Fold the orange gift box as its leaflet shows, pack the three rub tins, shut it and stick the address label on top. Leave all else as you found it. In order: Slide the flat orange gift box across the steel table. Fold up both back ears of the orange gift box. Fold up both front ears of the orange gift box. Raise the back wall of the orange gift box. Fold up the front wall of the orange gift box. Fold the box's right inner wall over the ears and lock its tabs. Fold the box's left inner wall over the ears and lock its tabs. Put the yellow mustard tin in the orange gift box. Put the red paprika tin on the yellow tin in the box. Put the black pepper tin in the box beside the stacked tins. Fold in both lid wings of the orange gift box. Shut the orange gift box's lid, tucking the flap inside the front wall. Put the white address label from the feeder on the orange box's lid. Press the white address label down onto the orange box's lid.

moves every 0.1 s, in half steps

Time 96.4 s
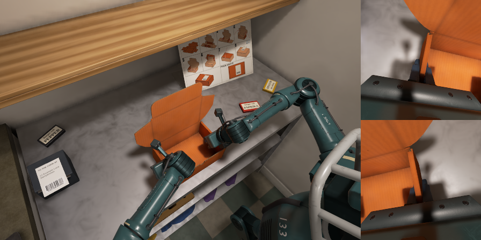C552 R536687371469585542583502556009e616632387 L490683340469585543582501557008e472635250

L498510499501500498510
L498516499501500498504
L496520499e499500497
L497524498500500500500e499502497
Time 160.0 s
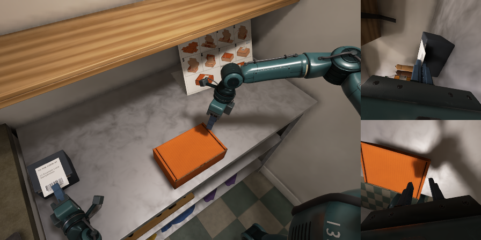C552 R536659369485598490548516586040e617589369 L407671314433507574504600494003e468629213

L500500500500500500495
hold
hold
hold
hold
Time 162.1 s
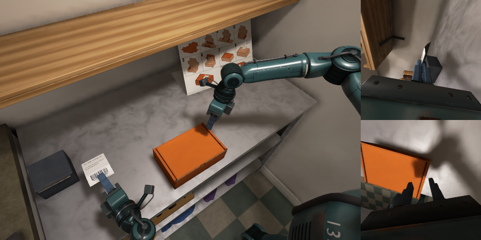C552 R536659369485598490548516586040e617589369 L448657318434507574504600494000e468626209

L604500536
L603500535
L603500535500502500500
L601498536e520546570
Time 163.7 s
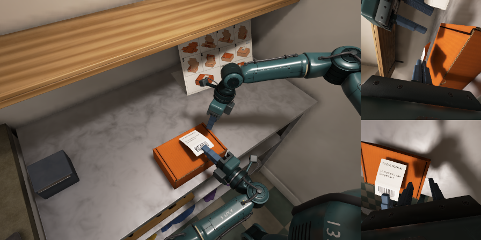C552 R536659369485598490548516586040e617589369 L527659344435507576503600494000e500659261

hold
R491502496501506498500 L499506502499502497500
R478506492502512497500 L499514502
R464510485503522492500 L497524501497502498500
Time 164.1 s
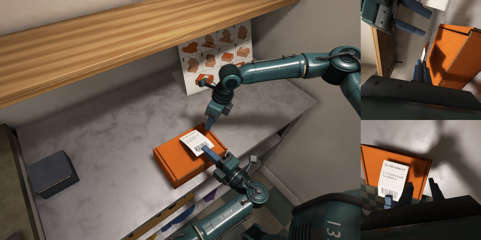C552 R535659369485599491551515585040e615589369 L527659345436508576504600494000e499659260

R455512481504530488500 L497530501493502495500
R447514478505534486500 L497530501487502491500
R445514477505534489500 L498526499482502487500
R447516475505534489500e425504465 L501520498479500485500
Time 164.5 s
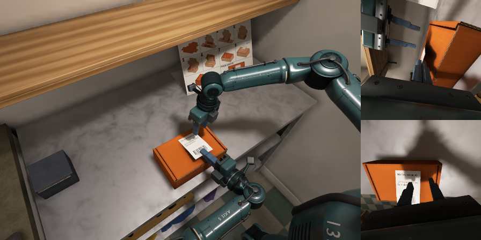C552 R523662364493600497571507570040e600590364 L526666345438518576510598485000e499660259

R452518479505532489500e427506462 L501516498477500487500
R463522484503524492500 L501510498484500491500
R478528490503514495500 L500504500493500495500
R491532496501508498500
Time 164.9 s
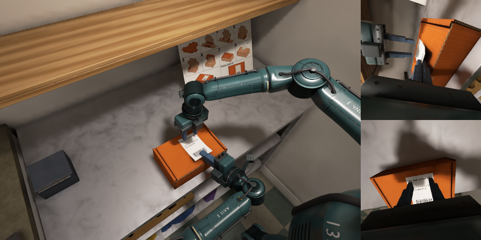C552 R515667361500600500583500556040e587593357 L526668344439531573517595474000e500661259

R496530499500502500500 L500500500500500500510
R500522500 L500500500500500500507
R500512500 L500500500500500500506
hold
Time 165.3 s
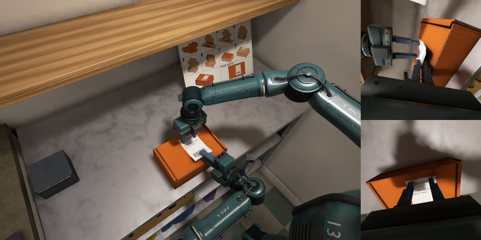C552 R515671361500600500584500555040e587595357 L526668344439531573517595474004e500661259

hold
hold
hold
hold
L501500498
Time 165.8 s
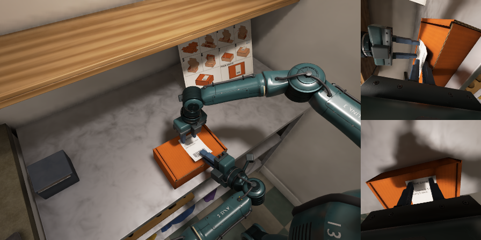C552 R515671361499600500584501555040e587595357 L526668344439531573517595474009e500661259

L508498491
L513496482500500500507
R500508500 L513490467
R500506500 L510484454500500500518
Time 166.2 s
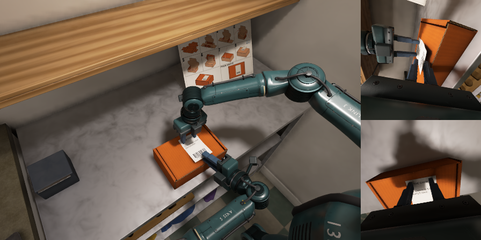C552 R515671360499600500584501555040e587595357 L529667340439531573517595474016e500662258

R502496497 L493476439e492516455
R507488490 L477472431502500501512e495526426
R515482474 L474472439e499524424
R523486463 L479478454e501516442
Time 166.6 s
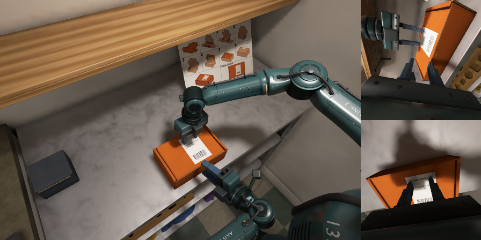C552 R516669358500600500584500555040e588593358 L526662327440530574517595475036e499666245

R523502467 L487490476e502510470
R517514475 L496498492e501504488
R509512487
R506504492 L500500500
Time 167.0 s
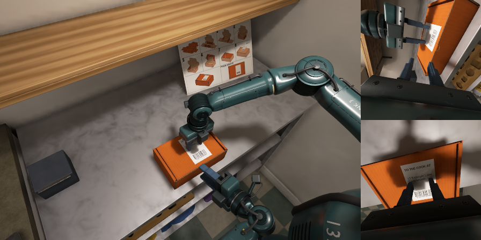C552 R520670352500600500584500555040e591591359 L524660324439530574516595475036e499667241

R509494487
R516484477
R522490469e510478502
R523502467
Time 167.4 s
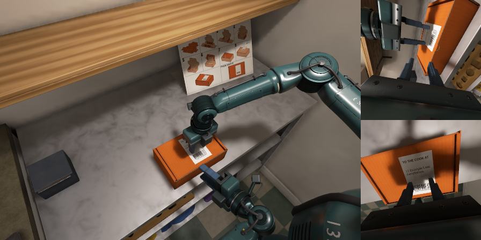C552 R523668348500600500584500555040e593588360 L524660323439530574516595475036e499667241

R515516474500500500500
R506520487
R503518495
hold
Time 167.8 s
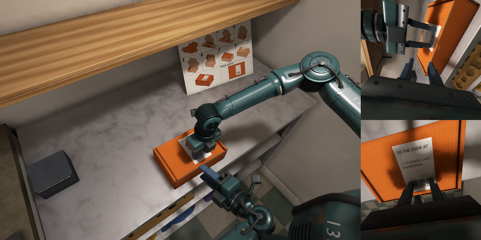C552 R525671344500600500584500555040e593589360 L524660324439530574516595475036e499667241

R500504500
hold
hold
R500488500500500500503 L486494495
R503470499500500500511 L470484487
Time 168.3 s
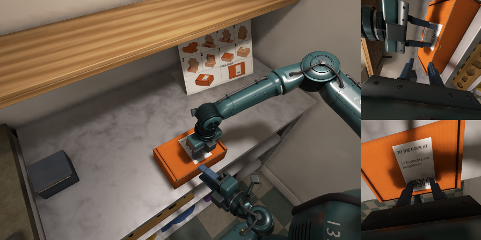C552 R525671344500600500584500555043e593588360 L523660323439530574516595475036e499667240

R514448505 L450474477
R532438510500500500508 L441468473
R555440519e557456515 L449472479
R572452523499500497508e572460518 L466482486
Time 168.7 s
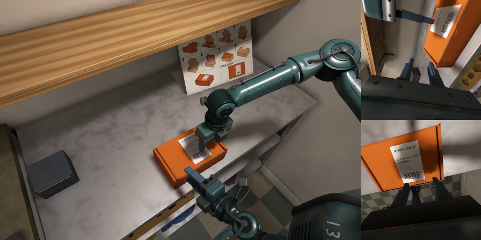C552 R534658347499600500584500555064e602581362 L511654318439530574516595475036e490662233

R582456525e582466518 L483490493
R578462525500500500503
R562470519
R542480512
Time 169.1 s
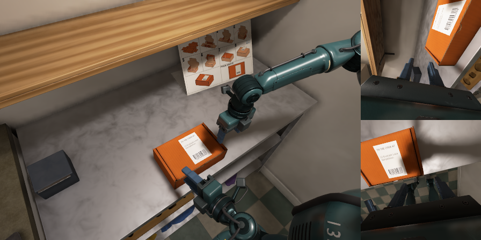C552 R549650351499600500584501555070e619575366 L510653317439530574516595475036e488661231

R518490505
hold
R500500500
hold
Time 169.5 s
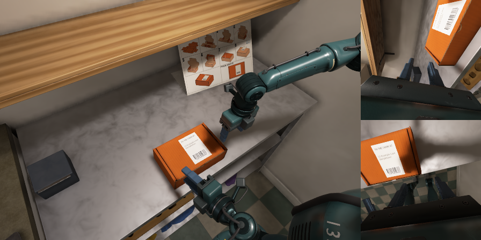C552 R550649351499600500583500555070e621575366 L510653317439530574516595475036e488661232

hold
hold
hold
hold
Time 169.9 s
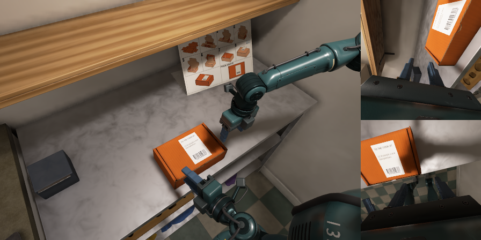C552 R550649351500600500584500555070e621575366 L510653317439530574516595475036e488661232

done
